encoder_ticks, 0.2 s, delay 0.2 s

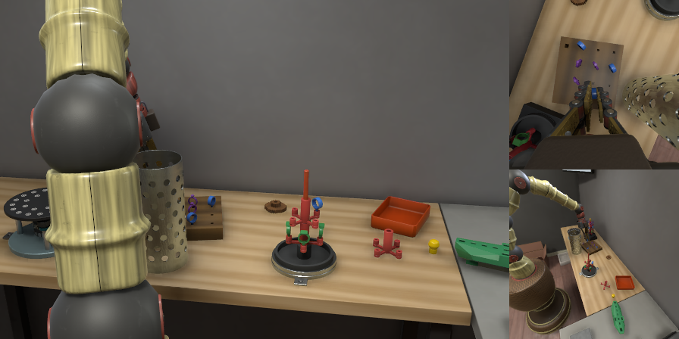R joints -3 13 22 90 -22 55 99, 622 -54 103, 4 -31 -95, -99 -11 -1, 8. Torso joints 124. Base. Camera -527 -82 606, 91 -14 -38, -15 -99 0
2016,2199,2294,3072,1799,2678,3177,8,124,0,0,2048

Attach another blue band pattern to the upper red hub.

2110,2116,2294,3139,1799,2634,2991,0,124,0,0,2048
